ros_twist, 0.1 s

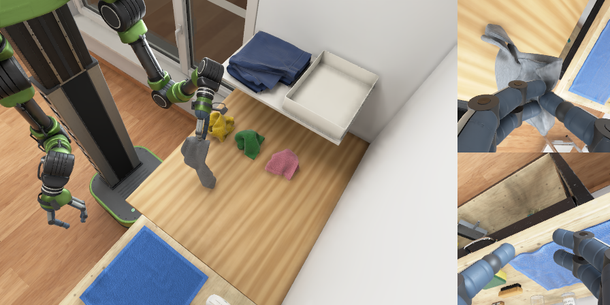R 376 -362 231, 40 -11 -91, 33 94 4, 37, tips 0 -27 146, 12 27 146, -12 27 146. L 520 135 349, 22 -39 -89, 43 -78 45, 0, tips 0 14 143, 12 3 145, -12 1 144. Base. Camera 953 -297 1241, -30 43 -85, 77 64 5

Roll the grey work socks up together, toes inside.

right_twist: {linear: {x: 0.000, y: 0.000, z: 0.000}, angular: {x: 0.00, y: 0.00, z: 0.00}}
right_gripper: {position: 0.037}
right_thumb: {thumb_x: 0.000, thumb_y: 0.000, thumb_z: 0.000}
right_index: {index_x: 0.000, index_y: 0.000, index_z: 0.000}
right_middle: {middle_x: 0.000, middle_y: 0.000, middle_z: 0.000}
left_twist: {linear: {x: 0.048, y: -0.094, z: -0.080}, angular: {x: 0.00, y: 0.00, z: 0.00}}
left_gripper: {position: 0.000}
left_thumb: {thumb_x: 0.000, thumb_y: 0.000, thumb_z: 0.000}
left_index: {index_x: 0.000, index_y: 0.000, index_z: 0.000}
left_middle: {middle_x: 0.000, middle_y: 0.000, middle_z: 0.000}
cmd_vel: {linear: {x: 0.000, y: 0.000}, angular: {z: 0.00}}
